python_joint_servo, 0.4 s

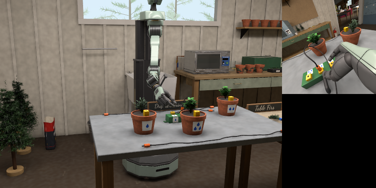R joints 26 28 65 38 -43 22, 807 -191 107, 54 59 -61, 72 -70 -4, 28, tips 19 24 148, 20 89 150, 8 52 90, -13 49 80. Torso joints 685. Base. Camera 2306 -1011 543, -91 36 -21, 36 93 0
arm.servo_j([0.455, 0.483, 1.134, 0.664, -0.757, 0.378])
arm.gripper.move(0.028)
arm.move_thumb(0.019, 0.024, 0.148)
arm.move_index(0.020, 0.089, 0.150)
arm.move_middle(0.008, 0.052, 0.090)
arm.move_ring(-0.013, 0.049, 0.080)
torso.move(0.685)
base.move(0.000, 0.000, 0.000)

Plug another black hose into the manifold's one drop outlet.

arm.servo_j([0.466, 0.421, 1.360, 0.576, -0.916, 0.462])
arm.gripper.move(0.018)
arm.move_thumb(0.020, 0.031, 0.149)
arm.move_index(0.020, 0.082, 0.150)
arm.move_middle(0.008, 0.052, 0.089)
arm.move_ring(-0.013, 0.048, 0.080)
